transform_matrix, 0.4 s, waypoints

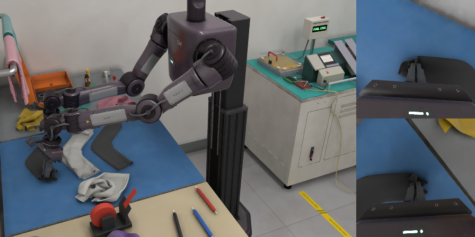R 649 -222 796, 17 -12 -98, -61 -80 -1, 4. L 702 21 797, 32 10 -94, 30 -95 0, 3. Base. Camera 734 1333 1744, -36 -79 -50, -91 41 -1
right matrix: 0.777 -0.606 0.172 0.649 -0.593 -0.796 -0.125 -0.222 0.212 -0.005 -0.977 0.796; gripper: 0.004
left matrix: 0.899 0.298 0.321 0.702 0.280 -0.955 0.101 0.021 0.336 0.000 -0.942 0.797; gripper: 0.003
base: 0.000 0.000 0.000

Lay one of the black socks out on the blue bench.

right matrix: 0.778 -0.605 0.170 0.648 -0.592 -0.797 -0.124 -0.223 0.210 -0.004 -0.978 0.874; gripper: 0.005
left matrix: 0.900 0.297 0.319 0.703 0.280 -0.955 0.099 0.020 0.334 0.000 -0.942 0.874; gripper: 0.000
